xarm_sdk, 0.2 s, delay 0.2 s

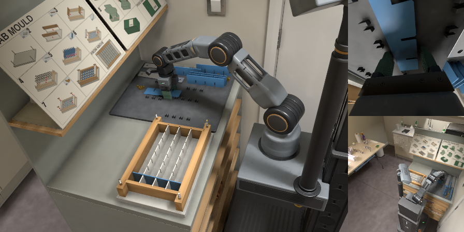R 583 -156 23, -7 0 -100, 3 -100 0, 64. Base. Camera 18 934 968, 34 -66 -67, -92 -37 -10
arm.set_servo_cartesian([583.3, -155.8, 23.5, -180.0, 4.1, 1.8])
arm.set_gripper_position(583)
base.move(0.0, 0.0, 0.0)

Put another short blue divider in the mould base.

arm.set_servo_cartesian([583.0, -155.3, 23.5, -180.0, 4.1, 1.8])
arm.set_gripper_position(238)
